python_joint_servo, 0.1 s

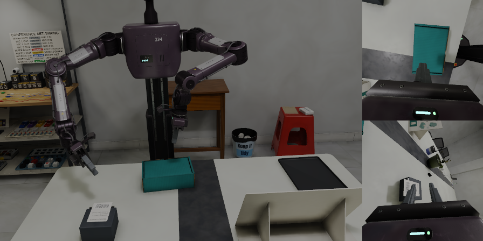R joints 67 54 -123 73 30 18 13, 608 -254 203, 69 62 -38, 50 -1 87, 34. L joints 83 36 -104 101 -62 -4 66, 446 82 234, 1 -21 -98, -100 -6 0, 0. Torso joints 876. Base. Camera 1695 74 846, -92 3 -38, 5 100 -4
right.servo_j([1.162, 0.951, -2.146, 1.279, 0.524, 0.307, 0.221])
right.gripper.move(0.034)
left.servo_j([1.456, 0.631, -1.809, 1.768, -1.090, -0.070, 1.161])
left.gripper.move(0.000)
torso.move(0.876)
base.move(0.000, 0.000, 0.000)

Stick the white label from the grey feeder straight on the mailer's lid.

right.servo_j([1.163, 0.952, -2.146, 1.282, 0.524, 0.306, 0.218])
left.servo_j([1.457, 0.632, -1.809, 1.771, -1.090, -0.070, 1.161])
base.move(0.001, 0.000, -0.001)
